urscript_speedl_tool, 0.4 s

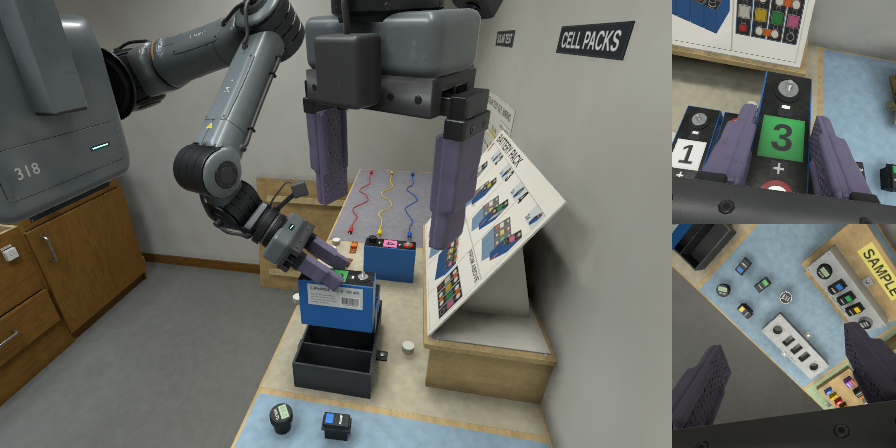R 33 110 249, 3 100 5, 73 2 -69, 94. L -4 358 521, 82 55 -17, -20 0 -98, 45. Base. Camera 563, -1 45 89, 100 2 0

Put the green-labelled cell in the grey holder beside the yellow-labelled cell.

speedl(in_tool([0.000, 0.000, 0.000, 0.00, 0.00, 0.00]), a=5) # right
rq_move(0) # right
speedl(in_tool([-0.069, 0.001, 0.046, 0.00, 0.00, 0.00]), a=5) # left
rq_move(164) # left
set_base([0.000, 0.000, 0.000])
